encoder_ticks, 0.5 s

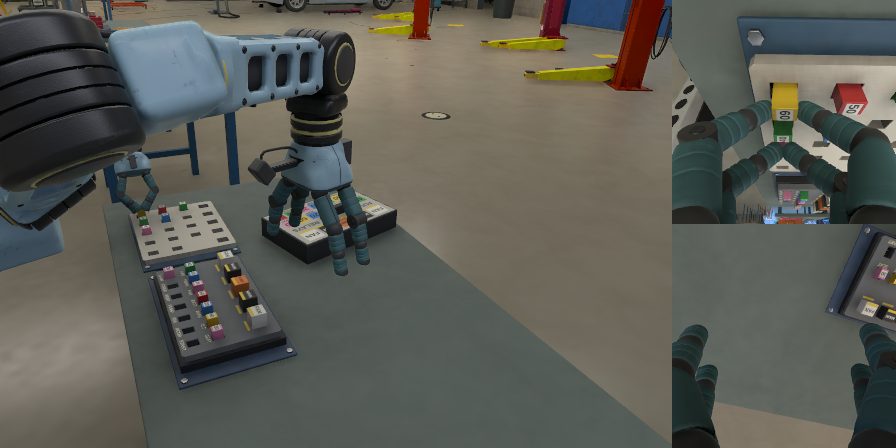R joints 26 121 -18 123 -61 85 110, 332 -396 274, 0 0 -100, 0 100 0, 112, tips 19 -66 131, 19 66 131, -19 66 131, -19 -66 131. L joints 94 74 -121 92 -60 65 -13, 404 345 32, -14 -43 -89, 95 -30 0, 14, tips 18 16 130, 19 -15 131, -19 -7 127, -19 6 127. Torso joints 709. Base. Camera -57 -840 599, 61 64 -46, 73 -68 2
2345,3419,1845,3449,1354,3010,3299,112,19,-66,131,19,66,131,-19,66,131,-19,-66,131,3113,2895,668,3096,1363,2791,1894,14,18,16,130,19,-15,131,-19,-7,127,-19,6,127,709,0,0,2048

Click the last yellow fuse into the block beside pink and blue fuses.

2344,3418,1841,3451,1350,3005,3300,112,19,-66,131,19,66,131,-19,66,131,-19,-66,131,3189,2937,697,3283,1302,2818,2082,0,18,9,128,19,-3,126,-19,-3,127,-19,3,126,712,0,0,2048
